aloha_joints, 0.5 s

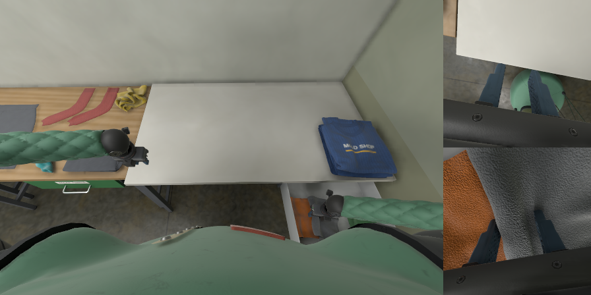R joints 24 74 -92 110 34 -42 71, 312 -486 706, 0 0 -100, -14 -99 0, 45. L joints 72 74 -111 135 47 -64 73, 476 343 992, 17 0 -99, 0 -100 0, 32. Torso joints 931. Base. Head 0 58. Camera 127 -1 1675, 53 0 -85, 0 -100 0
[1.249, 1.293, -1.940, 2.350, 0.814, -1.117, 1.266, 0.29, 0.426, 1.285, -1.605, 1.920, 0.599, -0.729, 1.245, 0.41, 0.931, 0.000, 0.000, 0.000, 0.001, 1.013]

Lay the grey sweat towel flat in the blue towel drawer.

[1.249, 1.293, -1.940, 2.350, 0.814, -1.117, 1.266, 0.29, 0.425, 1.276, -1.602, 1.922, 0.596, -0.741, 1.250, 0.22, 0.931, 0.000, 0.000, 0.000, 0.002, 1.013]
